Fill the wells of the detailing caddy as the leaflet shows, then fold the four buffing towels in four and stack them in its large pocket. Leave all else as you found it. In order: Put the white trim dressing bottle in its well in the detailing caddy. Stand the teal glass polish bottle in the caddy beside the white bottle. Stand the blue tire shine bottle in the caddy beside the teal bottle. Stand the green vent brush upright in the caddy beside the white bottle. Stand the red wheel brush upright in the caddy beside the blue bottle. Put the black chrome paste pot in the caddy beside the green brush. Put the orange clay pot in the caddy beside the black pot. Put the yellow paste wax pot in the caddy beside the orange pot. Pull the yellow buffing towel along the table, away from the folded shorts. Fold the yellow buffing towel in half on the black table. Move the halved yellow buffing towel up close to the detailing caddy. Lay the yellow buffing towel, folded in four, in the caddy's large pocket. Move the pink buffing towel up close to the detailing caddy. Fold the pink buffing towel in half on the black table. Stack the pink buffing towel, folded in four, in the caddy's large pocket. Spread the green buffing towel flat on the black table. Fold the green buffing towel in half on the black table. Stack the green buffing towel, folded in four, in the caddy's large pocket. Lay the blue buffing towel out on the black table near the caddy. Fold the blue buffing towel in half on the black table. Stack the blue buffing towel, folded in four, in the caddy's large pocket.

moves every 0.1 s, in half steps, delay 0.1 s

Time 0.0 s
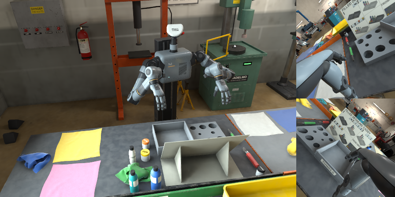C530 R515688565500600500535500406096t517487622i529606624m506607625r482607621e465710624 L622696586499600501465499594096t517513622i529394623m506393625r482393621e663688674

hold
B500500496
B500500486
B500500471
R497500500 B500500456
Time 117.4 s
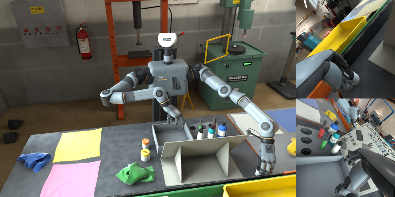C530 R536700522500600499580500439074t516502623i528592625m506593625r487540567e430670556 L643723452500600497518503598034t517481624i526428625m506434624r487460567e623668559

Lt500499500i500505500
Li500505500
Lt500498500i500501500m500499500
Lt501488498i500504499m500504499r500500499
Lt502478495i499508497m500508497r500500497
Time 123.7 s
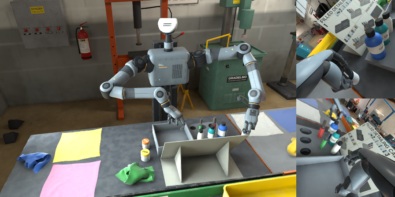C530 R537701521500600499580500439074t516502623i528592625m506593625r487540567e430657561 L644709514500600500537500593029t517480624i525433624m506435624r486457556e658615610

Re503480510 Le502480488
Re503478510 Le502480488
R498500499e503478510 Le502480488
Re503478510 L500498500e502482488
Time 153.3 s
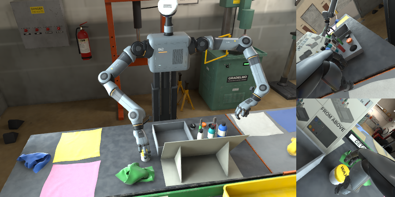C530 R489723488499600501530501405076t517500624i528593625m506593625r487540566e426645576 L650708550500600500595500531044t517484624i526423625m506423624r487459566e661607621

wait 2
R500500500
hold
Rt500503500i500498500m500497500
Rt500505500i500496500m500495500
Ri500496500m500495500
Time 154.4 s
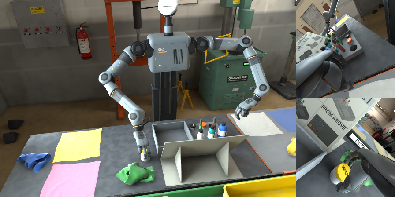C530 R489725488499600500530500405063t517507624i527587625m506586625r487540566e427646577 L650708550500600500595500531044t517484624i526423625m506423624r487459566e661607621

Rt500504500i500495500m500495500
Rt500504500i500495500m500495500
Rt500504500i500495500m500495500
Rt500504500i500495500m500495500
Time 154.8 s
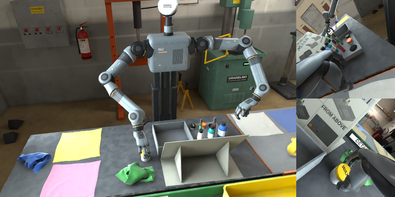C530 R489725488499600500530500405053t517511624i527581625m506580625r487540566e427646577 L650708550500600500595500531044t517484624i526423625m506423624r487459566e661607621

Rt500504500i500499500m500495500
Ri500498500m500498500
Rt501514498i500494499m500495498r500500498
Rt501524496i499488498m500490497r500500497
Rt502527495i499487498m500488496
Rt502527494i499485497m500486496r500500497
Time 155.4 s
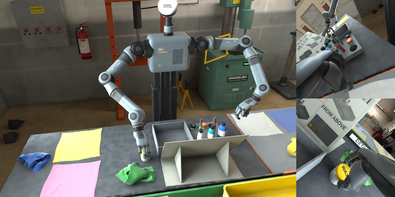C530 R489725488499600500530501405046t517514623i526578625m506576624r487540565e427646577 L650708550500600500595500531044t517484624i526423625m506423624r487459566e661607621

Rr500500497
hold
Rr500500497
hold
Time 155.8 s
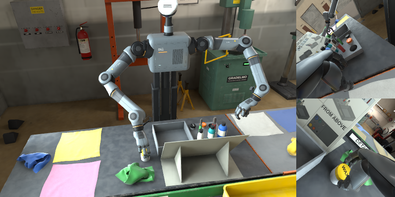C530 R489725488499600500530500405045t516515623i526577624m506576624r487540561e427646577 L650708550500600500595500531044t517484624i526423625m506423624r487459566e661607621

R500496500
R500488500r500501498
R499474502
R499452504
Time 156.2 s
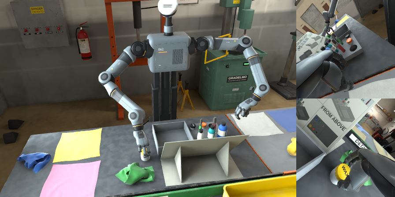C530 R489723488499600500530500405045t516515623i526577624m506576624r487541559e427646577 L650708550500600500595500531044t517484624i526423625m506423624r487459566e661607621

R499434507r500501498
R503424510
R509424515500498500500e476456498
R528436530501494498500
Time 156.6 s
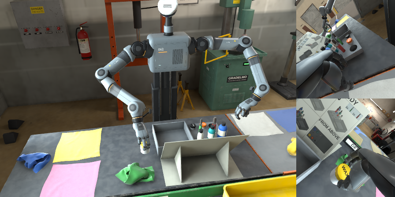C530 R489709490499600500531500405045t516515623i526577624m506576624r487542556e422640577 L650708550500600500595500531044t517484624i526423625m506423624r487459566e661607621

R548454546501490498500
R566476558500486500500
R575492563500484500500
R577500564502486501500
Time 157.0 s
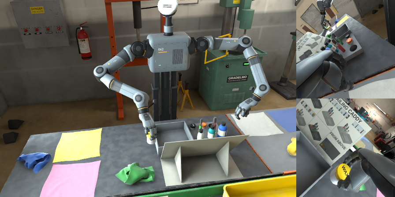C530 R501701500500600500539500408045t516515623i526577624m506576624r486542556e420636577 L650708550500600500595500531044t517484624i526423625m506423624r487459566e661607621

R577502567502486501500
R577502567500484500500e522526492
R577502567501484498500
R576500566501484498500
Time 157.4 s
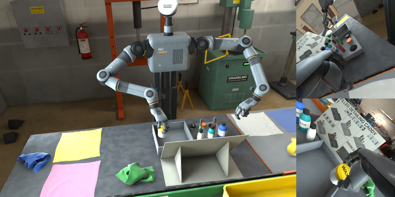C530 R518701515499600500549500413045t516515623i526577624m506576624r486542556e424642576 L651708550500600500595500531044t517484624i526423625m506423624r487459566e661607621

R577500567500484500500t504527495r500501500
R576500566500486500500
R577500564500486500500
R578502565500484500500e549534483
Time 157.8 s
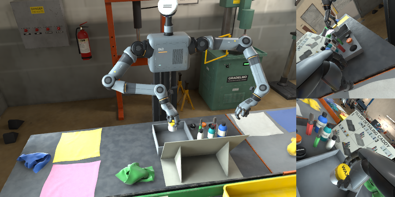C530 R535701529500600500558500419045t517514624i526577624m506575624r486543556e432650575 L650708550500600500595500531044t517484624i526423625m506423624r487459566e661607621

R577502567501484498500e552530483
R577500564501484498500
R578500560500484500500
R578502552500484500500
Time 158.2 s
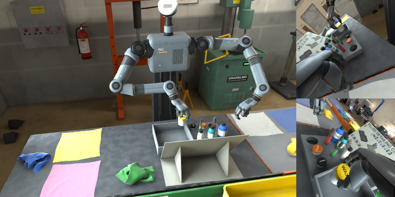C530 R552701543500600500568500426045t518514624i526577624m506575624r486543556e443658571 L650708550500600500595500531044t517484624i526423625m506423624r487459566e661607621

R579502542501484498500
R581502534503484500500e572512478
R580500525500484500500e573506476
R577500518500484500500e570504479
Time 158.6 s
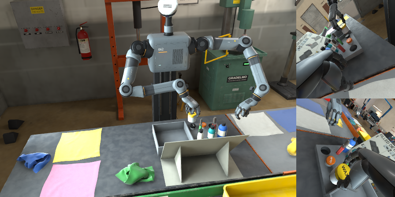C530 R570702552499600500576501435045t518514624i526577624m506575624r486543556e459663568 L651708550500600500595500531044t517484624i526423625m506423624r487459566e661607621

R576502514501484498500e568500482
R577502513501484498500t502528494
R578502511500484497500
R577500510500484497500
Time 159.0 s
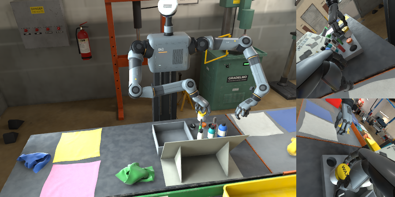C530 R587703555499600501583501445045t518514624i526577624m506575624r486543556e474663564 L651708550500600500595500531044t517484624i526423625m506423624r487459566e661607621

R575502509500486500500
R565512498500488500500
R550522486500492497500
R528532481500496497500
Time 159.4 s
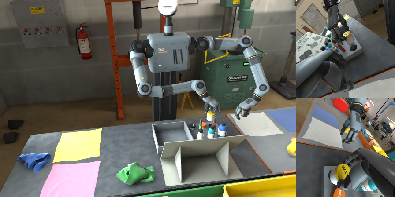C530 R602705555499600500589501454045t517514624i526577624m506575624r486543556e489661562 L651708550500600500595500531044t517484624i526423625m506423624r487459566e661607621

R511536483
R502534488
R500530497
R500522500e499500502
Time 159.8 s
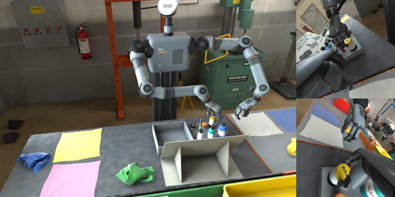C530 R605712552500600500589501455045t517514624i526577624m506575624r486543556e493661563 L650708550500600500595500531044t517484624i526423625m506423624r487459566e661607621

R500514500
hold
hold
hold
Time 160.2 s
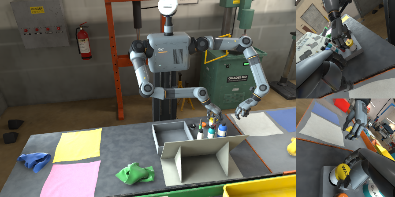C530 R605715552500600500589500454045t517514624i526577624m506575624r486543556e493661564 L651708550500600500595500531044t517484624i526423625m506423624r487459566e661607621

hold
R496502502
R495504503
R496504502
hold
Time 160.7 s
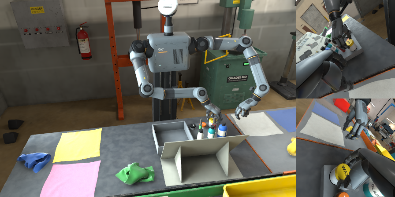C530 R604716553500600500589500454045t517514624i526577624m506575624r486543556e492661564 L651708550500600500595500531044t517484624i526423625m506423624r487459566e661607621

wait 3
R499500502
R499504502
R500506500t501528494i499486498
R500506500
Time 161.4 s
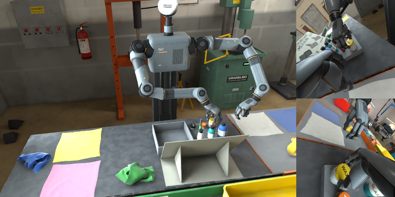C530 R604716553500600500589500454045t517514624i526577624m506575624r486543556e492662564 L651708550500600500595500531044t517484624i526423625m506423624r487459566e661607621

R500504500
R499502502
R499502502
hold
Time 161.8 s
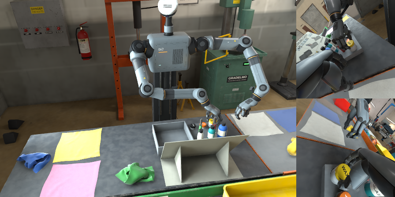C530 R604717553500600500589500454045t516514624i526577625m506575624r486543556e492662565 L651708550500600500595500531044t517484624i526423625m506423624r487459566e661607621

hold
hold
R500500500
R500504500
R500508500t504527494m500487497
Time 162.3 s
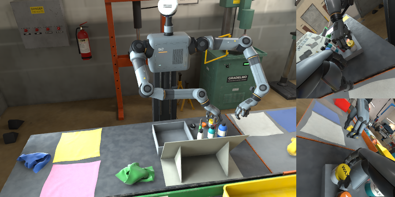C530 R604718553500600500589500454045t516514624i526577625m506575624r486543556e492662565 L651708550500600500595500531044t517484624i526423625m506423624r487459566e661607621

R500512500
R500514500
R498514499
R497514500
